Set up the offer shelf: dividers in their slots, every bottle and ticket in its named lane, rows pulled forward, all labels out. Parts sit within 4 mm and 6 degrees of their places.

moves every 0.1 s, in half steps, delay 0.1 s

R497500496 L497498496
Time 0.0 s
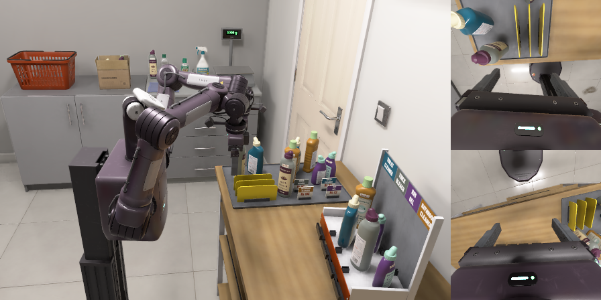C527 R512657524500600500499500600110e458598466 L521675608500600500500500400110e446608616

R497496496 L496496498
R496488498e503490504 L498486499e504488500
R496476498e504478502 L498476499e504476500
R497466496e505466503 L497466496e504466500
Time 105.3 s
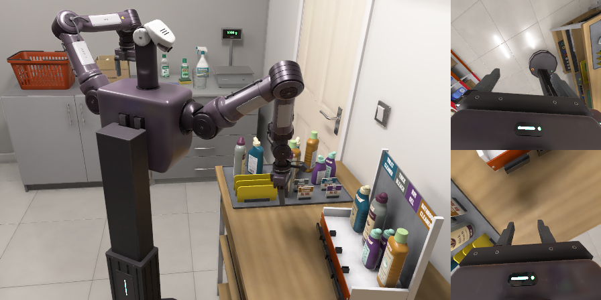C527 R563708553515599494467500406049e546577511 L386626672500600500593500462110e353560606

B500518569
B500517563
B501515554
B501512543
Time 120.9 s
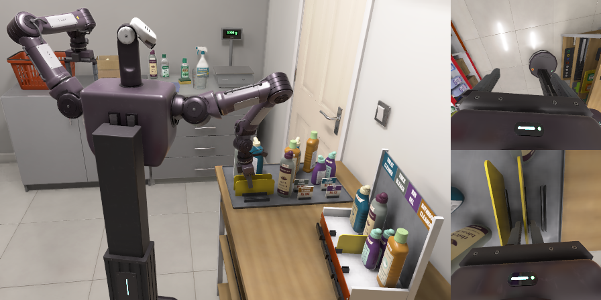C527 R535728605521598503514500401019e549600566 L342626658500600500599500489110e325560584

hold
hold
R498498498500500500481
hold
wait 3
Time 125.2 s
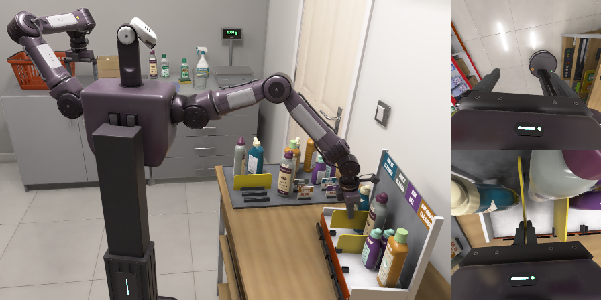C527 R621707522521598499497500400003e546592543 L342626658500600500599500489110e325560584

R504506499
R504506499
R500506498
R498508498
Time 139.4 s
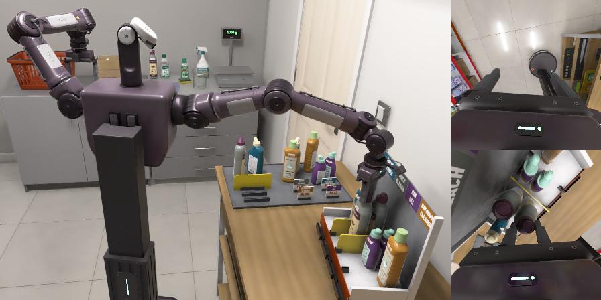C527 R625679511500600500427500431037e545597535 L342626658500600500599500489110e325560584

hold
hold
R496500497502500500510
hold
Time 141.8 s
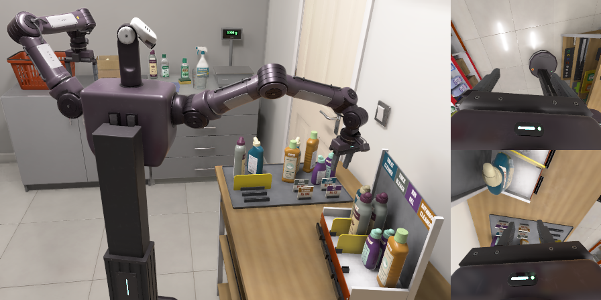C527 R612672555494599514408500462047e539585534 L342626658500600500599500489110e325560584

R465508606510524504500
R465506606510524504500
R465506606510524502500
R465506606510524502500
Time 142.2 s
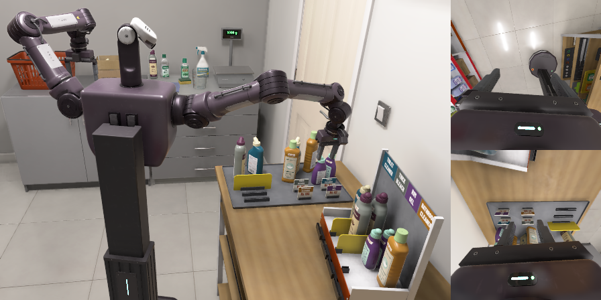C527 R604674579495598521402500480047e540588530 L342626658500600500599500489110e325560584

R465504604510524502500
R465504604510522500500
R467504606510522500500
R467504606510524500500
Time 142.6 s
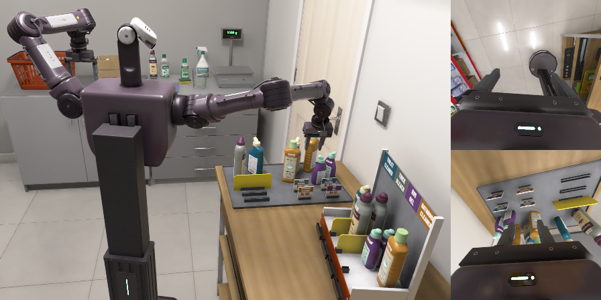C527 R597676602500596528400500497047e543595530 L342626658500600500599500489110e325560584

R467504604510524500500
R465504604510524500500
R466504600511524498500
R469502590511520498500
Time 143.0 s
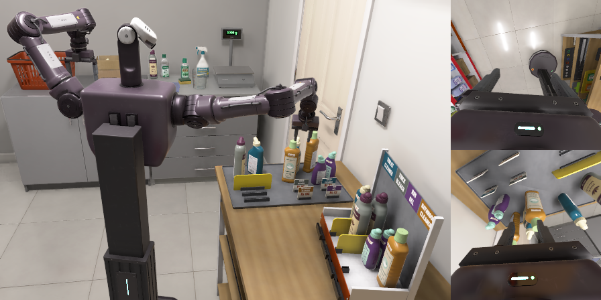C527 R590677626506594535401500516047e548603537 L342626658500600500599500489110e325560584

R474500573508516499500
R482500548506512499500
R490500525
R495498507502502498500
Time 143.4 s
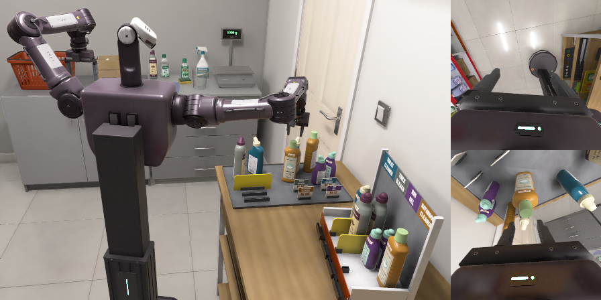C527 R586678641511592539404500527047e551610544 L342626658500600500599500489110e325560584

hold
hold
hold
hold
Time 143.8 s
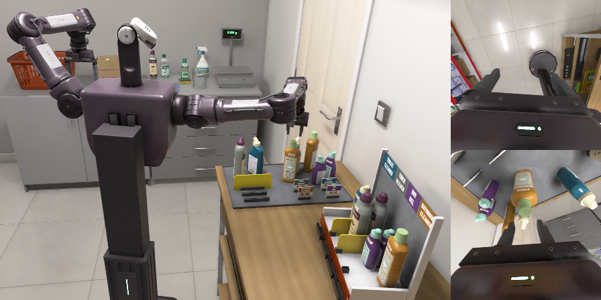C527 R586678641511591539404500527047e551611545 L342626657500600500599500489110e325560583

R496508497500500500503
R496520497
R498534498
R499546496
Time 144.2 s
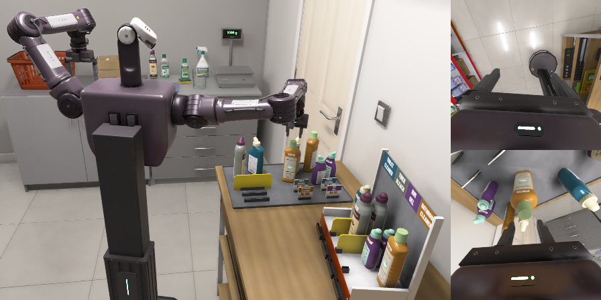C527 R586681641511591539404500527048e551611545 L342626658500600500599500489110e325560584

R499544496
R496538497500500500500
R496530497
R496520497
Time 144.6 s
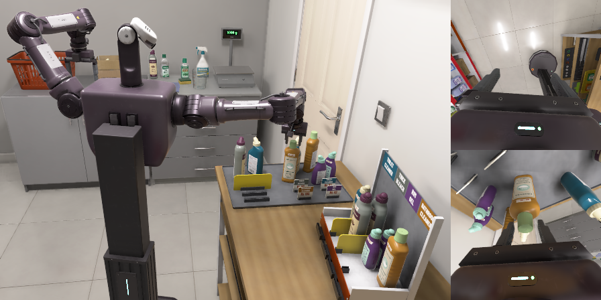C527 R586691641511592539404500527050e551612546 L342626658500600500599500489110e325560584

R498508498
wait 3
R496496497
R496496497500500500478
hold
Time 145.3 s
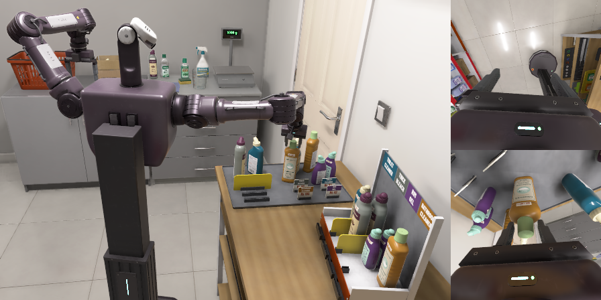C527 R586693641511591539404500527050e551613546 L342626658500600500599500489110e325560584

hold
hold
hold
hold
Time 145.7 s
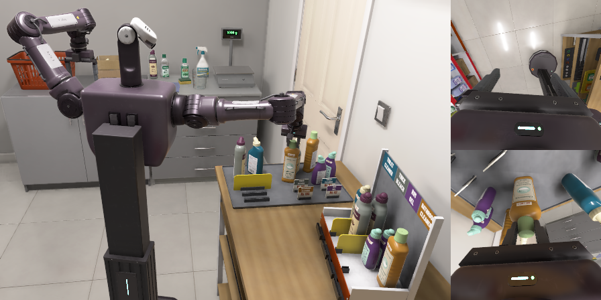C527 R586693641511592539404500527033e551613546 L342626658500600500599500489110e325560584

R496496497
R496486497
R498470498
R499450496
R500436488502502498500
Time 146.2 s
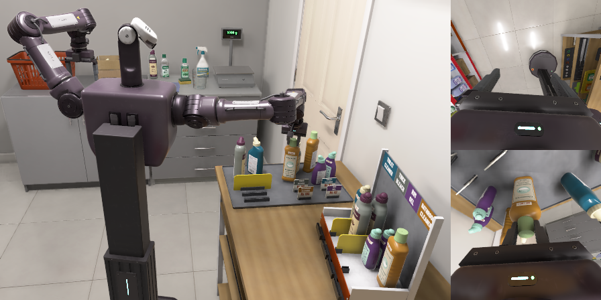C527 R586689641511592538404500527033e551612546 L342626658500600500599500489110e325560584

R505428466502508498500
R511426443500512500500
R521432422500516500500
R525444411500518500500
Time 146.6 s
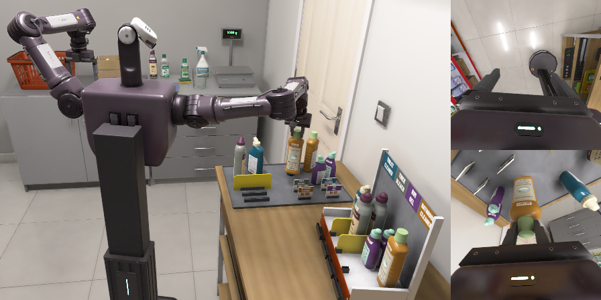C527 R588675633513592538406500534033e549606539 L342626658500600500599500489110e325560583

R524460401500520498500
R525472399500518498500
R522482402500516500500
R520488414500516500500
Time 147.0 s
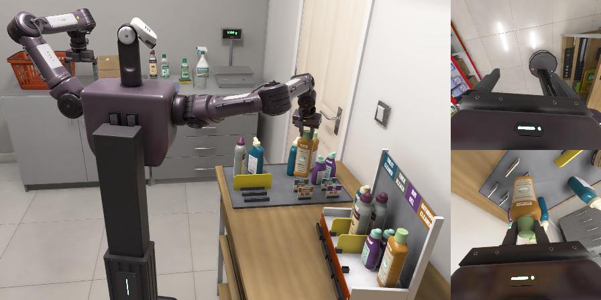C527 R595668611519591536412500547033e541596525 L342626657500600500599500489110e325560584

R512492437500512500500
R506492462500506500500
R501494482
hold
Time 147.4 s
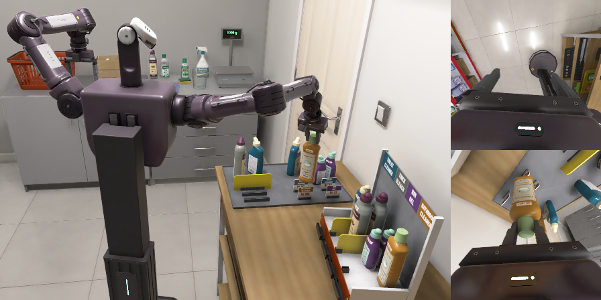C527 R597667600521591534415500553033e536594518 L342626658500600500599500489110e325560584

hold
hold
R496496497
hold
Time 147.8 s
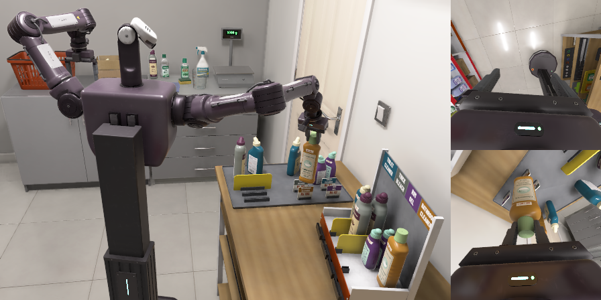C527 R598667600521591534415500553033e535594517 L342626658500600500599500489110e325560584

hold
R496494497
hold
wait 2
B503500498
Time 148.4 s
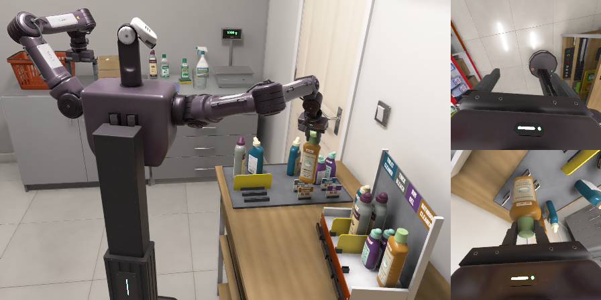C527 R598667600521591534415500553033e536594517 L342626658500600500599500489110e325560584

B510498491
R496496499 B521496482
B531494473
B539492467
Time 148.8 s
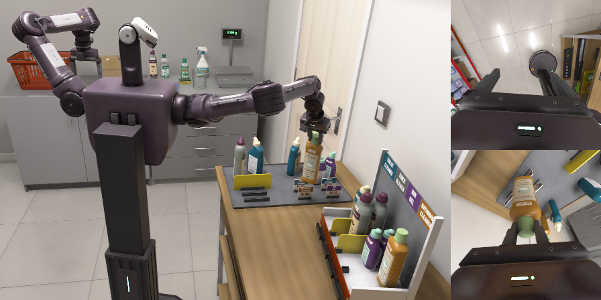C527 R600666597523591534417500556033e536594519 L347625665500600501599500486110e328560591

B545490462
B548490459
B547490459
B544490461
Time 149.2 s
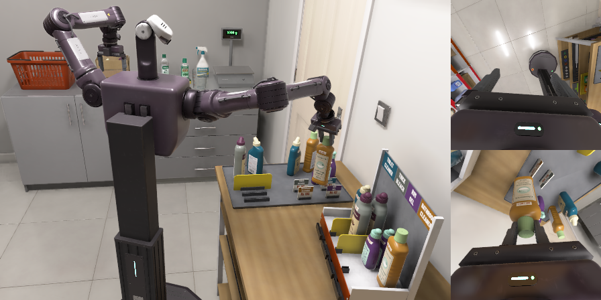C527 R613667597526592530425500566033e539594524 L370626694500600500597500474110e340560620

B539491466
B532494472
B522496481
B511498490
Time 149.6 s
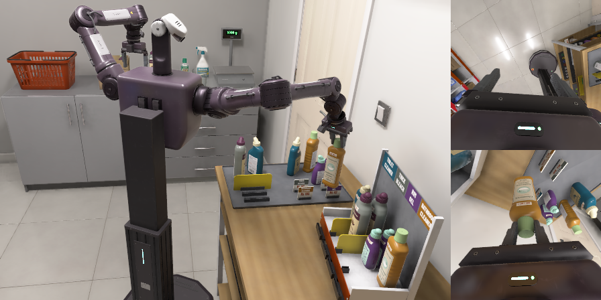C527 R623667593529592528431500573033e541593528 L391625714500600500593500464110e354560644

hold
hold
hold
hold
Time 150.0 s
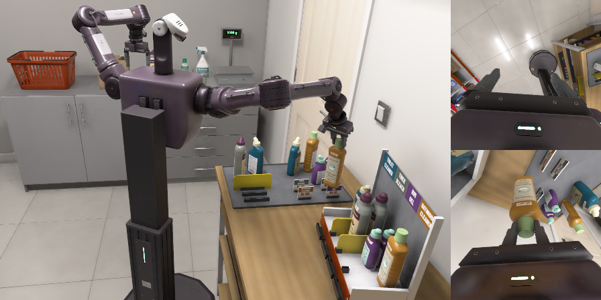C527 R623666591530591528432500573033e541593528 L391625714500600500593500464110e356560647

hold
hold
hold
hold
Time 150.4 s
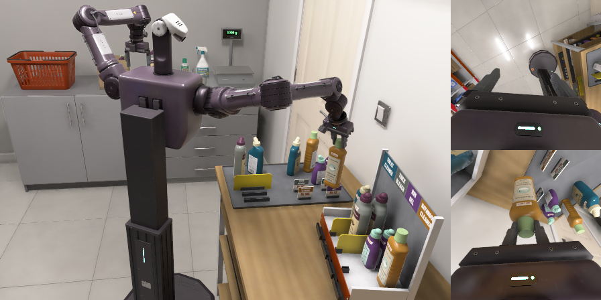C527 R624667592529592527432500573033e542594529 L393626716500600500593500464110e357559649

hold
hold
R495494486500498500500 L496500498
R495492474500494500500
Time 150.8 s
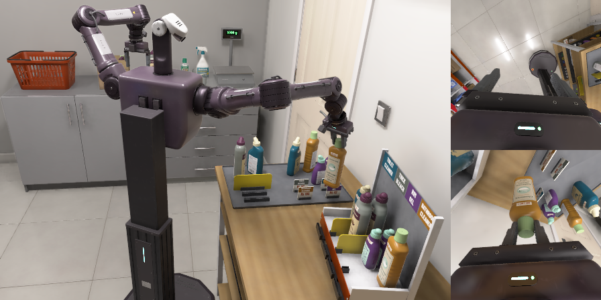C527 R623666591529591528432500573033e542593529 L392625715500600500593500464110e356560648

R493486450500488500500
R488480425500484498500
R482476403500482498500
R479474394500480500500
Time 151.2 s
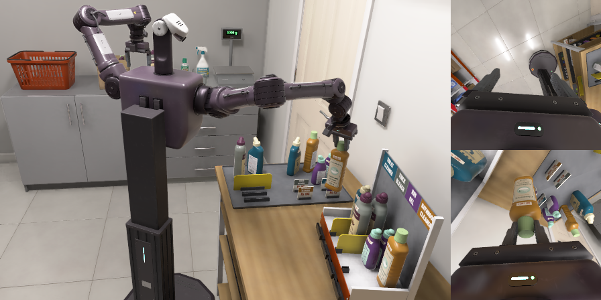C527 R622664579527591531425500566033e536591525 L393626716500600500593500464110e357560648

R479474392500480500500
R481474393500480498500
R483474395498482498500
R481474395498486500500
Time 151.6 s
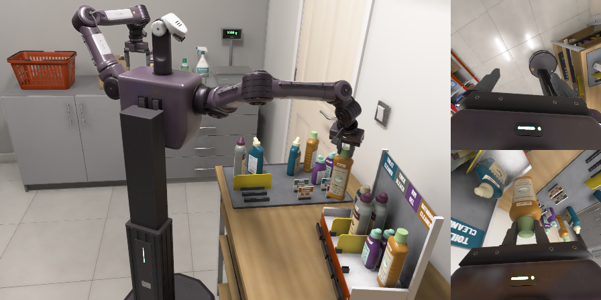C527 R618659555522591535416500554033e527587522 L392626715500600500593500464110e357560648

R475476396500490500500
R467480395
R461484394498500498500e482514484
R459488394498506498500e489540471
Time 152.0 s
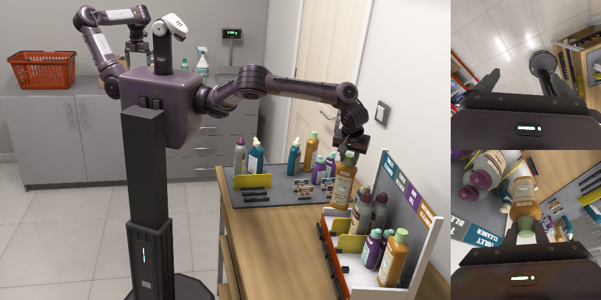C527 R613655533520591536413500549033e522582523 L392626715500600500593500464110e357560649

R463494395500512500500e494534479
R473498394500516500500e503514494
R489496393500522500500
R501496393500528500500
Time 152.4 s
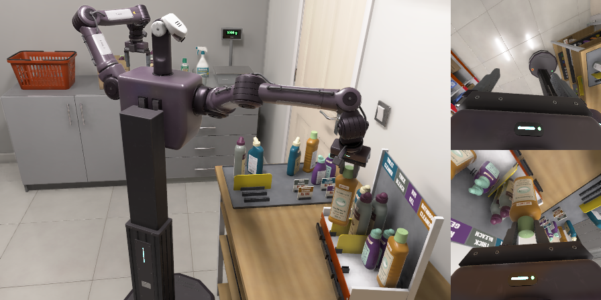C527 R606654509523591534418500557033e520588519 L392626715500600500593500464110e357560649

R506500403498534500500
R507508415498536500500
R506524437500538500500
R504538459500538500500
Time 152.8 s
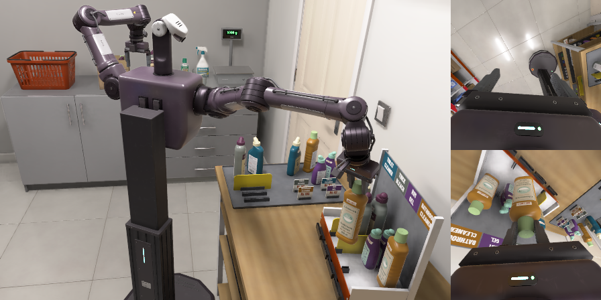C527 R609656489531591526435500576033e527591520 L392626715500600500593500464110e357560649

R507542471500538498500
R513540474500538498500
R519530468502538500500
R524520457502538500500
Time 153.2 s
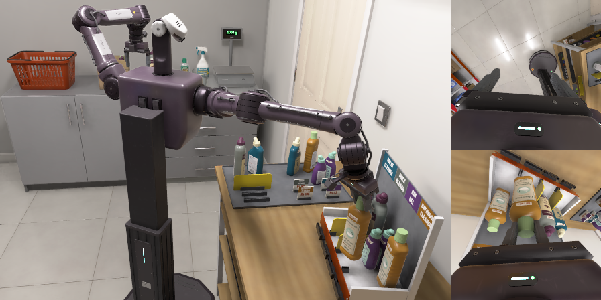C527 R611666481537591516460500591033e524600515 L392626715500600500593500464110e357560649

R527516449500538500500
R527512447498536500500
R521510450498534500500
R514510456500532500500
